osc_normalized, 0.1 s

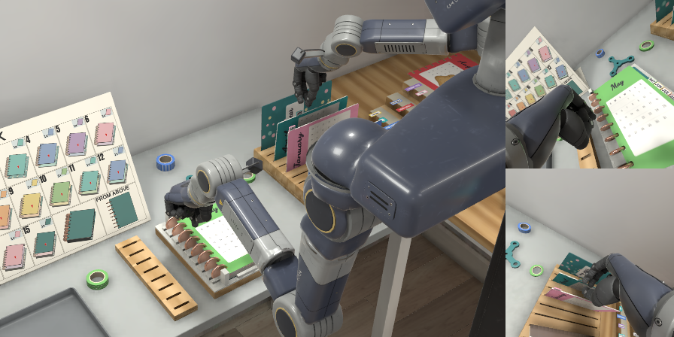R 649 -203 1010, -4 5 -100, 99 -16 -5, 4, tips 15 38 124, 24 56 125, 6 56 125, -10 41 66, -21 39 59. L 537 176 907, 0 0 -100, -100 1 0, 0, tips 21 -44 80, 17 -48 125, 6 -44 75, -10 -40 66, -22 -38 60. Base. Camera -526 851 2049, 62 -48 -62, -59 -81 3

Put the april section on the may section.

[0.042, -0.081, -0.041, -0.022, -0.065, 0.069, 0.92, 0.000, 0.000, 0.000, 0.000, 0.000, 0.000, 0.000, 0.000, 0.000, 0.000, 0.000, 0.000, 0.000, 0.000, 0.000, 0.000, 0.000, 0.000, 0.000, 0.000, 0.000, 1.00, 0.000, 0.000, 0.000, 0.000, 0.000, 0.000, 0.000, 0.000, 0.000, 0.000, 0.000, 0.000, 0.000, 0.000, 0.000, 0.000, 0.000, 0.000]
